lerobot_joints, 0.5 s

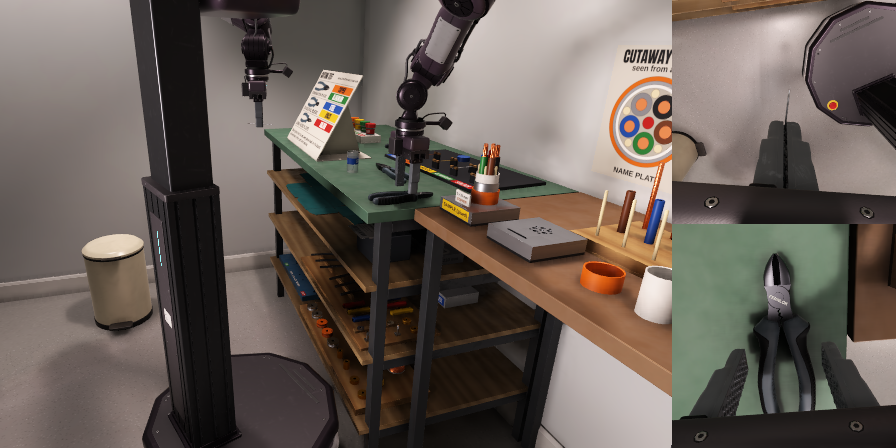R joints 48 50 -89 99 -60 -30 149, 358 -207 890, 1 0 -100, -31 -95 0, 58. L joints 6 80 -47 133 -64 -35 100, 230 280 983, 0 0 -100, -50 -87 0, 1. Torso joints 932. Base. Camera -422 -959 1187, 57 75 -35, 80 -60 2
{"right_j1.pos": 48.4, "right_j2.pos": 49.9, "right_j3.pos": -89.2, "right_j4.pos": 99.5, "right_j5.pos": -60.3, "right_j6.pos": -30.5, "right_j7.pos": 149.1, "right_grip.pos": 52, "left_j1.pos": 5.9, "left_j2.pos": 80.2, "left_j3.pos": -47.4, "left_j4.pos": 133.1, "left_j5.pos": -63.6, "left_j6.pos": -34.9, "left_j7.pos": 99.5, "left_grip.pos": 1, "t1.pos": 931.8, "forward.pos": 0.0, "left.pos": 0.0, "turn_left.pos": 0.0}

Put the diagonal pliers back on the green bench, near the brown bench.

{"right_j1.pos": 47.8, "right_j2.pos": 59.4, "right_j3.pos": -89.8, "right_j4.pos": 121.2, "right_j5.pos": -66.7, "right_j6.pos": -36.2, "right_j7.pos": 147.8, "right_grip.pos": 52, "left_j1.pos": 5.9, "left_j2.pos": 80.1, "left_j3.pos": -47.4, "left_j4.pos": 133.1, "left_j5.pos": -63.7, "left_j6.pos": -34.9, "left_j7.pos": 99.5, "left_grip.pos": 4, "t1.pos": 931.7, "forward.pos": -0.1, "left.pos": 0.0, "turn_left.pos": 0.0}
